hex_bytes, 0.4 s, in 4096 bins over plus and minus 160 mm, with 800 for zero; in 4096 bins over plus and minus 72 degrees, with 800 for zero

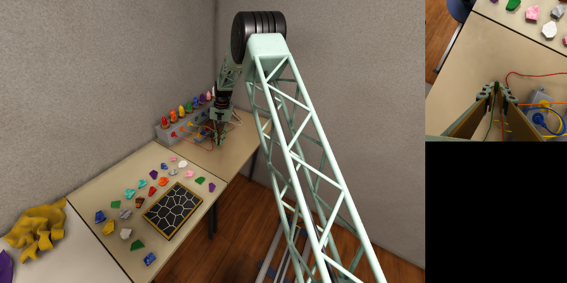R 44 714 863, -3 100 -9, -95 0 31, 11. Base. Head -2 40. Camera 774, 0 64 77, 100 0 0

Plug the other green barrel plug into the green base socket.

81482540B7D9791A49FFF800800800800800
